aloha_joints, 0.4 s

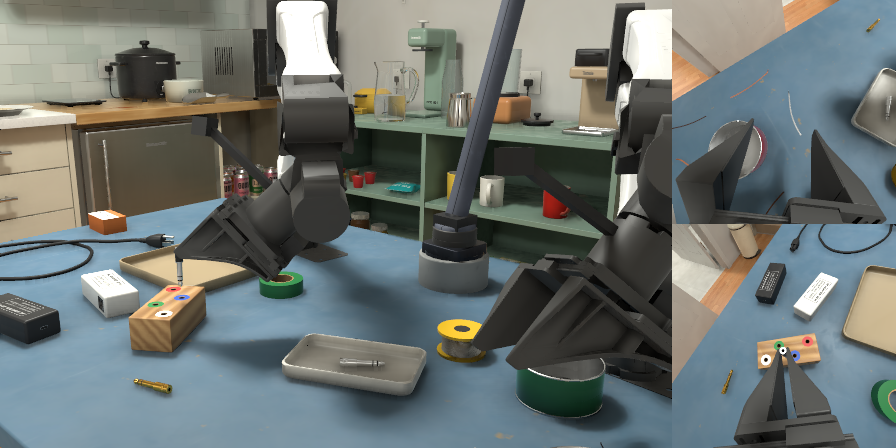R joints 57 32 86 75 135 -69, 377 -87 886, 51 -53 -68, -74 -68 -2, 8. L joints -31 -43 154 35 61 120, 309 313 885, 66 -18 -73, -52 -81 -27, 75. Camera 713 602 1108, -61 -75 -25, -77 63 -1
[-0.537, -0.744, 2.695, 0.614, 1.060, 2.094, 1.00, 0.994, 0.567, 1.505, 1.309, 2.362, -1.209, 0.10]

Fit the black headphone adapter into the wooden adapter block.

[-0.537, -0.744, 2.695, 0.614, 1.060, 2.094, 1.00, 1.002, 0.565, 1.565, 1.285, 2.397, -1.228, 0.06]
